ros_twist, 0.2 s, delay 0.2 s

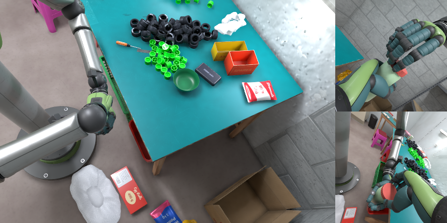R 475 82 186, 1 0 -100, -60 80 -1, 45, tips 15 18 124, 21 79 125, 3 77 126, -12 71 122, -28 73 109. L 483 38 127, 13 -99 -1, -99 -13 -5, 5, tips 15 -33 121, 21 -59 123, 5 -47 122, -12 -51 119, -27 -66 108. Camera 782 -126 953, -12 41 -91, 86 49 10

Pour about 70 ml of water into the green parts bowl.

right_twist: {linear: {x: -0.002, y: 0.002, z: 0.007}, angular: {x: -0.02, y: 0.02, z: 1.89}}
right_gripper: {position: 0.030}
right_thumb: {thumb_x: 0.000, thumb_y: 0.000, thumb_z: 0.000}
right_index: {index_x: 0.000, index_y: 0.000, index_z: 0.000}
right_middle: {middle_x: 0.000, middle_y: 0.000, middle_z: 0.000}
right_ring: {ring_x: 0.000, ring_y: 0.000, ring_z: 0.000}
right_little: {little_x: 0.000, little_y: 0.000, little_z: 0.000}
left_twist: {linear: {x: -0.010, y: -0.002, z: -0.004}, angular: {x: 0.01, y: -0.01, z: -0.28}}
left_gripper: {position: 0.000}
left_thumb: {thumb_x: 0.000, thumb_y: 0.000, thumb_z: 0.000}
left_index: {index_x: 0.002, index_y: 0.008, index_z: -0.005}
left_middle: {middle_x: 0.000, middle_y: 0.000, middle_z: 0.000}
left_ring: {ring_x: 0.000, ring_y: 0.000, ring_z: 0.000}
left_little: {little_x: 0.000, little_y: 0.000, little_z: 0.000}
